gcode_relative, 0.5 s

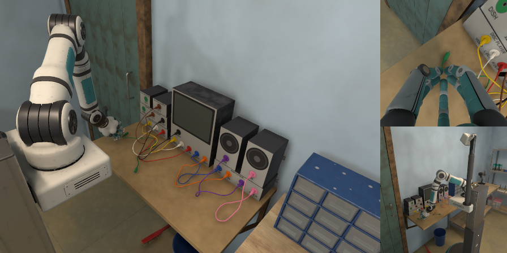R 476 386 55, 60 19 -78, 5 -98 -20, 15, tips 0 -15 146, 15 -5 147, 9 12 147, -9 12 146, -15 -5 146. Base. Camera -96 -623 853, 63 55 -55, 69 -72 7

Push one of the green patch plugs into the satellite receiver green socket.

G91 G1 X19.3 Y7.5 Z-1.8 A-0.1 B0.0 C-0.5 S14.9
